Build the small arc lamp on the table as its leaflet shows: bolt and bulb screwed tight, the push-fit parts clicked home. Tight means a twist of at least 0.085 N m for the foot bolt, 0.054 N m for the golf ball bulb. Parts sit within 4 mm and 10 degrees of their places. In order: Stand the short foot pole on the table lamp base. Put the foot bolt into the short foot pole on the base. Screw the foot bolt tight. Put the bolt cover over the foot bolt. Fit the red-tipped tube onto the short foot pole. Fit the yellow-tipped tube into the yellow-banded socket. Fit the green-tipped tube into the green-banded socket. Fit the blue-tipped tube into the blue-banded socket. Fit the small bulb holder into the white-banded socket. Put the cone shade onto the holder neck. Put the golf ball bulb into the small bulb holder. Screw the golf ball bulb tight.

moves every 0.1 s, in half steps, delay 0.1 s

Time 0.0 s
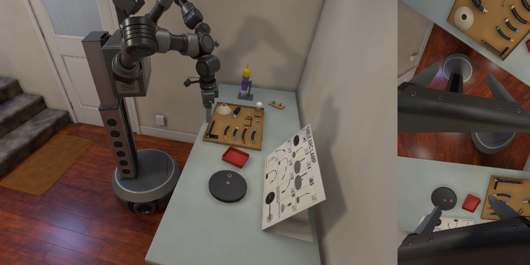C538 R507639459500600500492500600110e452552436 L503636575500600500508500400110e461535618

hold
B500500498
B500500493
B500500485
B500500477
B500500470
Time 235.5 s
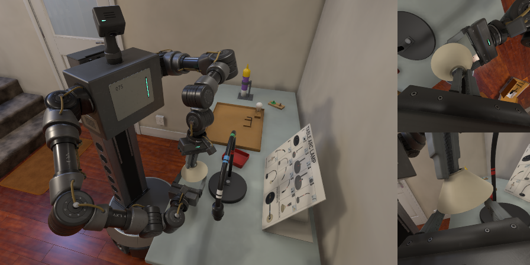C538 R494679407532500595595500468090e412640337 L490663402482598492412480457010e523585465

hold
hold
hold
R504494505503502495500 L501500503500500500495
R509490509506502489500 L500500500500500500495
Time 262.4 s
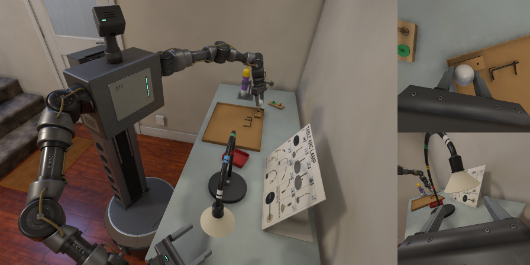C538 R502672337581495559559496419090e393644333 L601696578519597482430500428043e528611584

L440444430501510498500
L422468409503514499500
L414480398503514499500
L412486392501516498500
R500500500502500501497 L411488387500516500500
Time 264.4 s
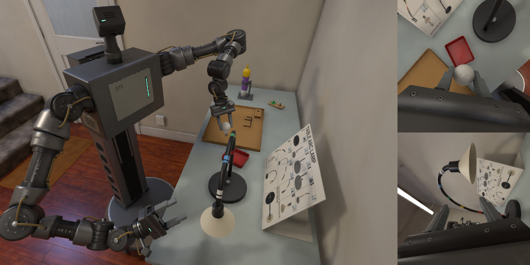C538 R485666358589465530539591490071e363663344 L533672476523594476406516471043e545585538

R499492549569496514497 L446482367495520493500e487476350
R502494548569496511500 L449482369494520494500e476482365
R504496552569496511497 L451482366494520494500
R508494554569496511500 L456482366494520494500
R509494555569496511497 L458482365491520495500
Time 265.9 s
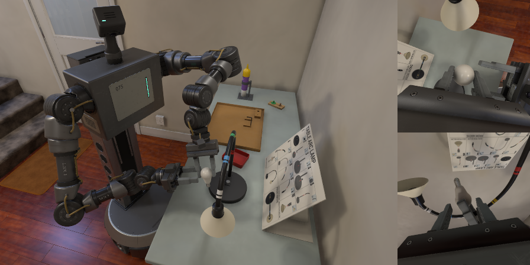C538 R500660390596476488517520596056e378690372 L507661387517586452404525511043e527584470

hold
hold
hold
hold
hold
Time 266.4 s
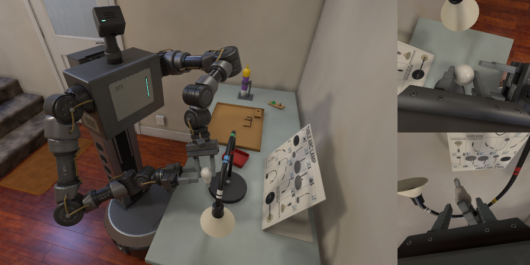C538 R500660390596476488517520596056e378690372 L507661388517586452404525511043e527584470

R512492499497504505500
R527488496493506510500
R537484495493504510500
R537490495494502506500e540492492
R531492494e533494493
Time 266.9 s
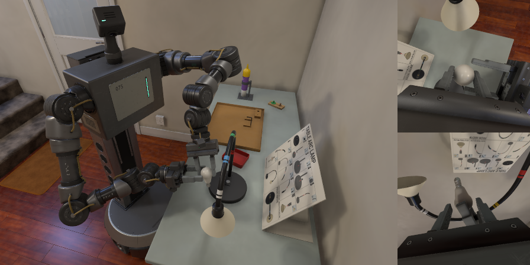C538 R505658389597480486518525595056e383690372 L507661388517586452404525511043e527584470

R525494495500502500497e526496498
R514496499500500500496
R504498500500500500500
R499500502500500500497
hold
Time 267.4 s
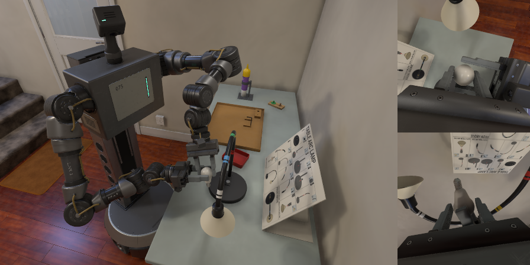C538 R510657389597481486519526595049e388689371 L507661388517586452404525511043e527584470

R500500500500500500497
R500500500
R500500500500500500497
hold
R500498500500500500497
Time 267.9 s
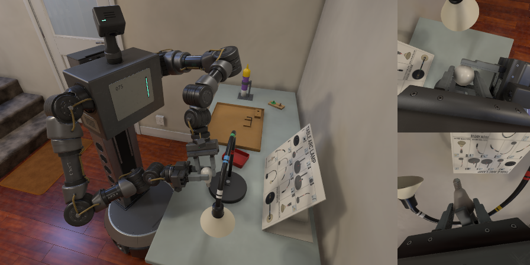C538 R509657389597481486519525595044e388689371 L507661388517586452404525511043e527584470

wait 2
R500500500500500500496 L500500500501500498513
R500500500500500500509
hold
L500500500
L500496504
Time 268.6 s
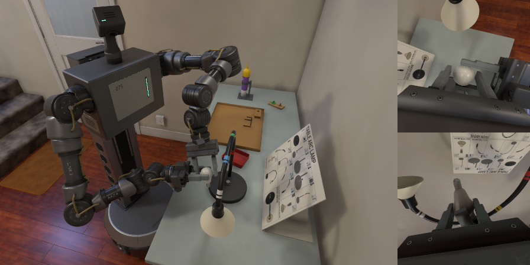C538 R510657389597481486519525595043e388689371 L507661388517586452404526511056e527584470

L494474515
L489448528
L487440534
R498502499497500501500 L489448530
R501516489478504507500 L494468520
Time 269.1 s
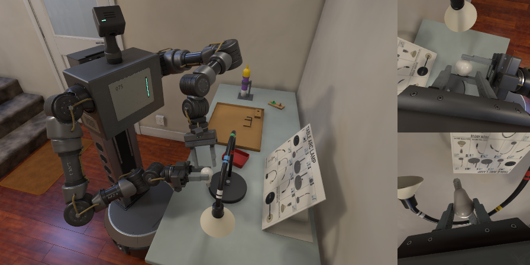C538 R509657389597481486519526595044e388689371 L505652393517586452404526511056e527578473

R506532476456506515500 L499490502496498503497
R509544466438508519500 L505514469481494506496
R509550462431510523500 L509526437461490509500e525560504
R509548462429510523500 L515522415446486512497e535586512
R509542462429510523500 L517508407436484514500e535600514
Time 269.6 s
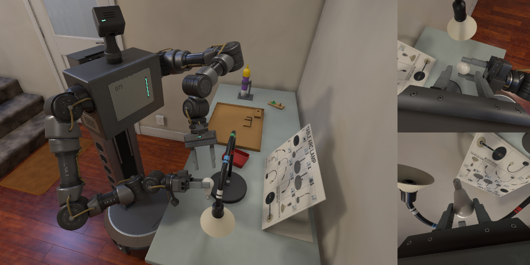C538 R511666382598489486518566573044e386685365 L506652386516578439403523503049e530581476

R508538464429510523500 L519488404432484514500e532610512
R509536462429512523500 L519476404433482512500e519606512
R507536461429512523500 L525468402442484512500e506588494
R508530459430510522500 L524472404454488510500
R505530460429510523500 L520488415470492505500
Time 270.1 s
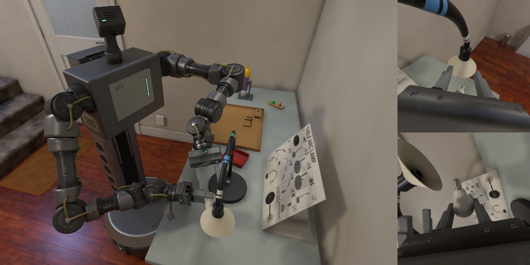C538 R513675372598499481505598520044e387681359 L511648363520541411402507481049e535604477

R507526461429510523500e513482484 L514504435
R507522461429510523500 L508508464496500500500
R508520459429510523500 L503502486
R507520461430510522500
R507516461429510523500
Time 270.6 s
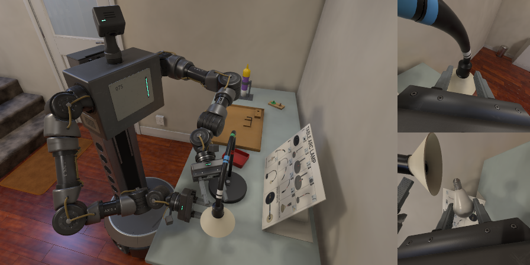C538 R515682362596504472484591461044e390677356 L513648351521533408402503479049e531611471

R507514461429512523500
R506512458429512523500
R507508461430510522500
R506504458427510522500e524486490
R506500463430510522500
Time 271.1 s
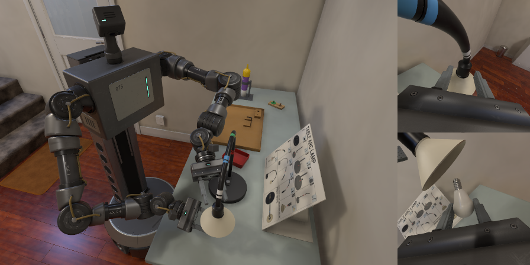C538 R517685352592502461465547419044e395676355 L513648351521533408402503479049e531611471

R506494463434510522500
R505482473448508518500
R502474483465506511500
R500478491481502506500
hold
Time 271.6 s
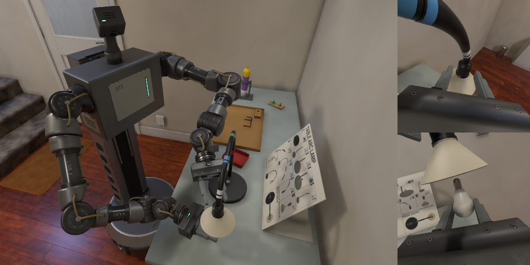C538 R518681345589496455455502411044e399672353 L513648351521533408402503479049e531611471

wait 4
R500498500
hold
hold
L505506482
L507512465498500499500
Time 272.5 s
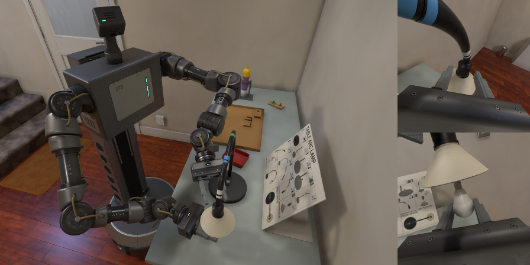C538 R518681345589496455455500411044e399671352 L513648351521533408402503479049e531611471

L509516457
L505514464
L504506480
hold
hold
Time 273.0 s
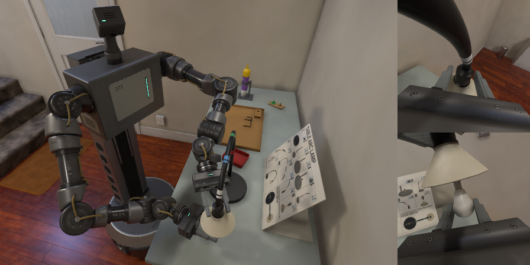C538 R518681344589496455455500411044e399671352 L515651343521532408402504479049e527615465

L501500503500500500460
L500500500500500500460
L500500500500500500460
L499500502500500500460
L499500502500500500467
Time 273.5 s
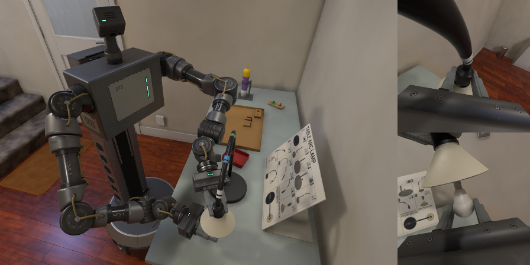C538 R518681345589496455455500411044e399671352 L515651343521532408402504479033e527615465

hold
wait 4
R499488502499500497500
R498478504500500496500
R498472504498500495500
R496474503
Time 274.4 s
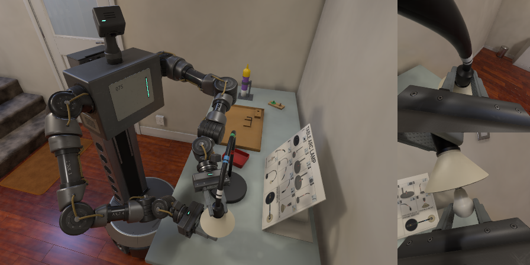C538 R517679345589495455455501411044e399671352 L514651343521532408402504479032e527615465

R499478502499500497500
R500482500
R502484501
R499484502
R499484502
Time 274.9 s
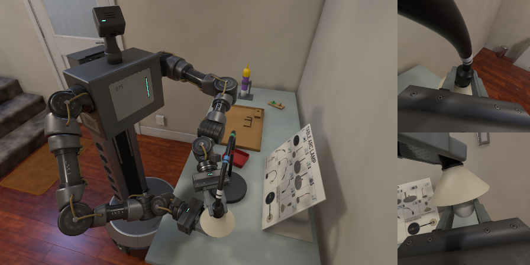C538 R517674345589493455455501411044e399670351 L514651343521532408402504479032e527615465

R499488502
R500492500
hold
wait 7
R497496501
hold
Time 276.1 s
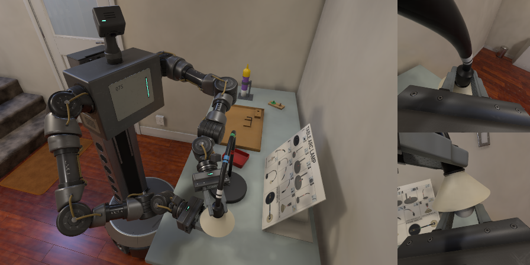C538 R517671345589493455455501411044e399669350 L514651343521532408402503479032e527615465

hold
L502502501500500500500
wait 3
R503496504499472497500
R503496506499444497500
R501496507498424499500
R499498511500418500500e468414440
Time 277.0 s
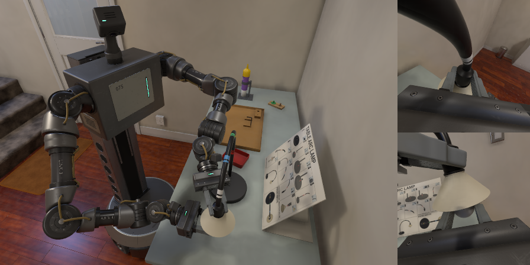C538 R518671346597492477477501403044e394664344 L515651343521531407402503479032e527615465

R499498511501414503500
R499498511501414503500
R497500510501416503500
R495500509501420503500
R496500507501426503500
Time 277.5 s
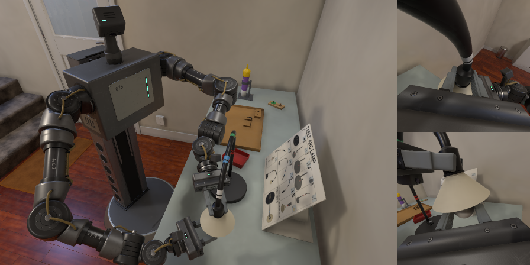C538 R517671348588492548548500412044e396648335 L514651343521531407402503479032e527615466

R497500505499436502500
R495502504500456500500
R496506503502478501500
R497510501
hold
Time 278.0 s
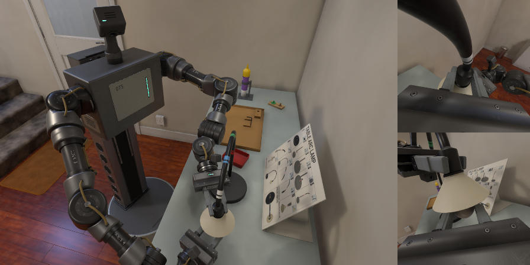C538 R516671349562493578578501437044e420646343 L514652343521532408402503479032e527615465

hold
hold
R498506499
hold
hold
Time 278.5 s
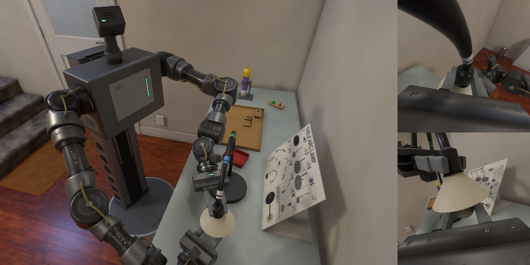C538 R516671349562492578578501438044e421646343 L514652343521532408402503479032e527615465

hold
R498502499
R498498499498500499511
R500498500
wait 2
R500500500499504502500
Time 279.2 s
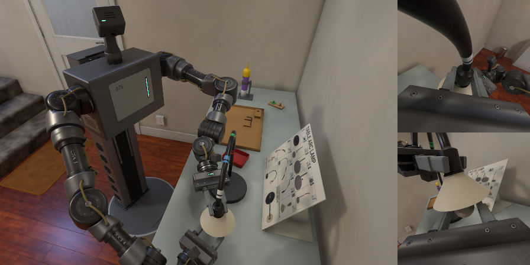C538 R516671349562493578578501438055e420646343 L515651343521532408402503479032e527615466

R503500499498520504500
R504500497496540503500
R501502498495550504500e389500457
R499502497495556504500
R503500495495566504500
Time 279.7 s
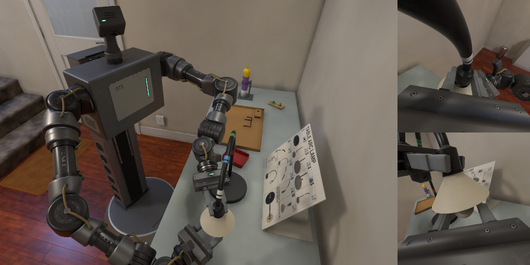C538 R517671348578495563563501422055e406645337 L514651343521532408402503479032e527615466

R504502493497580505500
R502498492498586504500e445532505
R500498491499592502500e479552523
R498498490500592500500e517576545
R498502490501592498500e551596570
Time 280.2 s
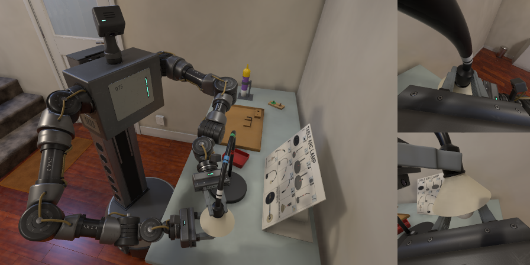C538 R518671347600499502502500400055e389652336 L514651343521532408402503479032e527615466

R497504494502572501497e559584572
R496506498
R499502497500514500500
R499500497500504500497
hold
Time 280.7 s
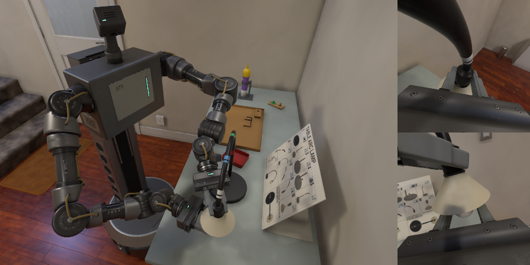C538 R517671345590500456456500410052e398667348 L515651343521532408402503479032e527615465

R502498501500500500497
hold
R500500500500500500497
hold
hold
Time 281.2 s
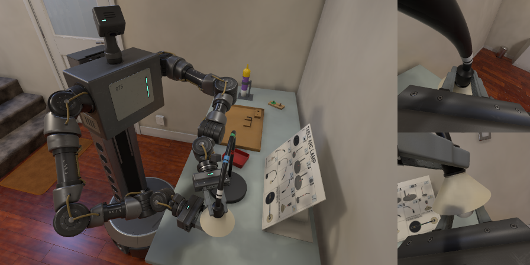C538 R517671345590500455455500410044e398667348 L514651343521532408402503479032e527615466

R502498501499480497500
R504496505499444497500
R501498507498416499500
R499500511501406503500
R498500512501406503500
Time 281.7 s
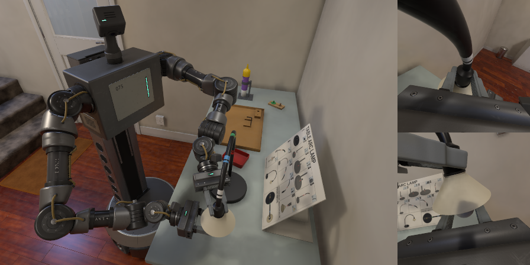C538 R518671346597499477477500403044e391657339 L515651343521531407402503479032e527615466

R498500512502408501500
R497500510502412501500
R495500509501422503500
R494498506501432503500
R494498506502442501500
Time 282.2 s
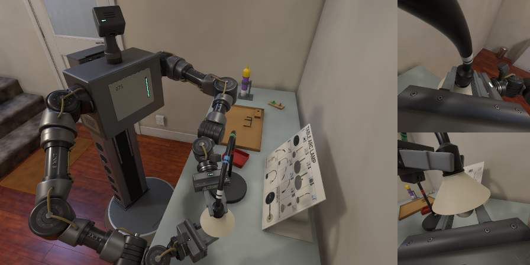C538 R517672348585499552552500415044e402644335 L515651343521531407402503479032e527615466

R496496503502460501500
R499498502500482500510
hold
R497498501500500500500
hold
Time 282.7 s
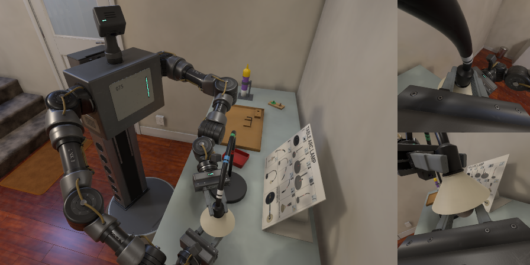C538 R516671349562500578578500438046e419642341 L515651343521531407402503479032e527615466

R502500501500504500500
R503500499500522500500
R504500497500542500500
R501500494500556500500
R501498494500568500500
